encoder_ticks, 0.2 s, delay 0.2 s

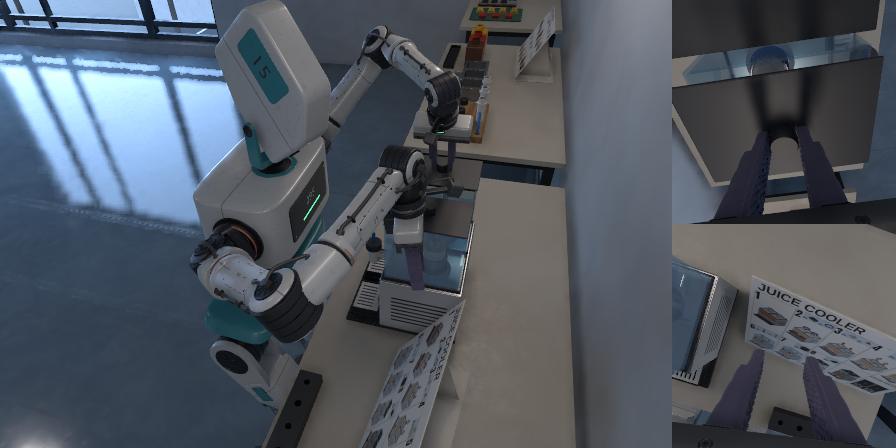R joints 118 34 -85 102 111 -100 61, 423 -120 1121, 15 3 -99, 19 -98 0, 42. L joints 146 35 -122 101 120 -104 142, 402 266 1138, 0 35 -94, -100 -2 -1, 29. Torso joints 340. Base. Camera 535 -789 1809, -30 71 -63, 94 34 -6
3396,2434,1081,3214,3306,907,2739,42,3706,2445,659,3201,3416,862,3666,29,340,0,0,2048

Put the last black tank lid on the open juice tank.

3395,2434,1081,3215,3306,907,2739,42,3701,2446,659,3207,3418,869,3672,0,340,0,0,2048
